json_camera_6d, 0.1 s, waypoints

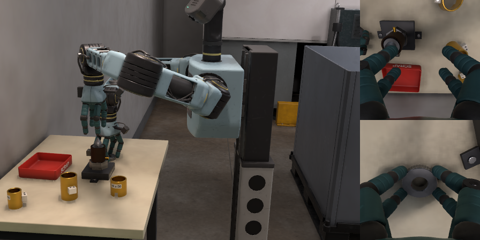R -259 128 1618, -3 96 28, -54 22 -81, 33, tips 19 -25 131, 19 24 131, -19 26 131, -19 -27 131. L -262 20 1375, -3 96 28, -6 28 -96, 59, tips 19 38 131, 19 -38 131, -19 -38 131, -19 38 131. Base. Camera 1450, 3 -96 -28
{"right": {"position": [-0.259, 0.128, 1.618], "rotation": [0.841, 0.174, -0.513, -0.541, 0.222, -0.811], "gripper": 0.033, "thumb": [0.019, -0.025, 0.131], "index": [0.019, 0.024, 0.131], "middle": [-0.019, 0.026, 0.131], "ring": [-0.019, -0.027, 0.131]}, "left": {"position": [-0.262, 0.020, 1.375], "rotation": [0.998, 0.044, -0.052, -0.062, 0.279, -0.958], "gripper": 0.059, "thumb": [0.019, 0.038, 0.131], "index": [0.019, -0.038, 0.131], "middle": [-0.019, -0.038, 0.131], "ring": [-0.019, 0.038, 0.131]}, "base": [0.000, 0.000, 0.000]}

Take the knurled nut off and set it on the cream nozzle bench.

{"right": {"position": [-0.258, 0.099, 1.609], "rotation": [0.843, 0.178, -0.508, -0.537, 0.228, -0.812], "gripper": 0.014, "thumb": [0.018, 0.006, 0.116], "index": [0.019, -0.019, 0.106], "middle": [-0.019, -0.018, 0.106], "ring": [-0.019, 0.018, 0.106]}, "left": {"position": [-0.262, 0.019, 1.375], "rotation": [0.997, 0.046, -0.060, -0.070, 0.270, -0.960], "gripper": 0.060, "thumb": [0.019, 0.038, 0.131], "index": [0.019, -0.038, 0.131], "middle": [-0.019, -0.038, 0.131], "ring": [-0.019, 0.038, 0.131]}, "base": [0.001, 0.000, 0.000]}
